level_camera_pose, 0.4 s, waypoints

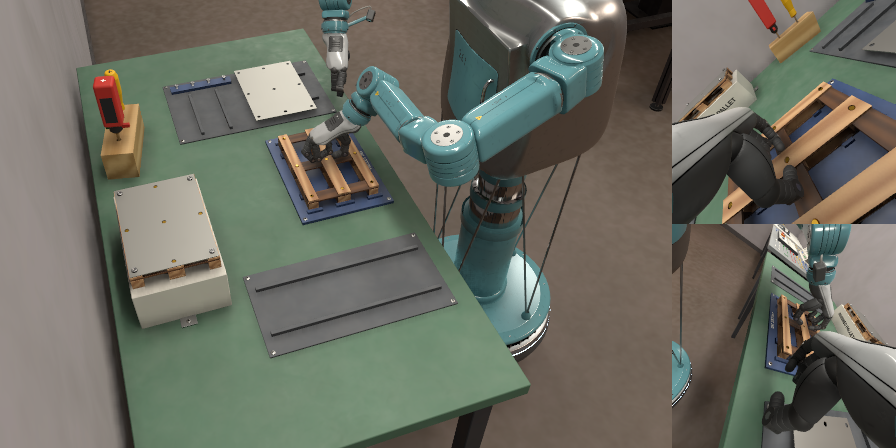R 15 952 1431, 6 100 -1, -11 0 -99, 21, tips 17 22 106, 17 72 108, 6 44 74. L -22 987 1199, -3 100 6, 94 1 33, 14, tips 17 -26 108, 18 -65 108, 7 -45 62. Base. Camera 1016, 0 70 71, 100 0 0
R504738608506600499489500401021t500500500i500500500m500500500 L495747550497600506594501533014t500500500i500500500m500500500 B500500500

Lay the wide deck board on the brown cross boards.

Rt500499500 L494747550497600506595501532000t499496498i501506497
